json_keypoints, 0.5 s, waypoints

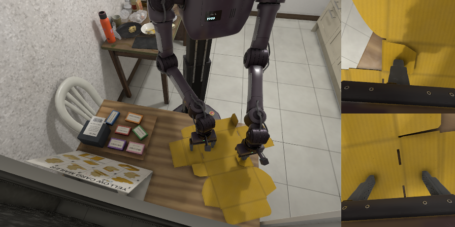R 456 -120 15, 10 0 -100, -4 -100 0, 99. L 554 65 21, 7 1 -100, 2 -100 -1, 0. Base. Camera 804 -309 906, -55 6 -83, 18 98 -5
{"right": {"points": [444.7, -120.0, 134.9, 458.9, -60.9, 15.5, 454.0, -179.8, 15.4]}, "left": {"points": [544.7, 64.5, 140.7, 553.8, 55.3, 21.0, 553.4, 75.3, 21.1]}, "base": [0.0, 0.0, 0.000]}

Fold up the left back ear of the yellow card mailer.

{"right": {"points": [443.7, -120.5, 123.3, 458.1, -61.3, 3.8, 452.8, -180.9, 3.9]}, "left": {"points": [536.1, 66.3, 171.8, 552.6, 57.6, 52.9, 552.2, 77.8, 53.1]}}
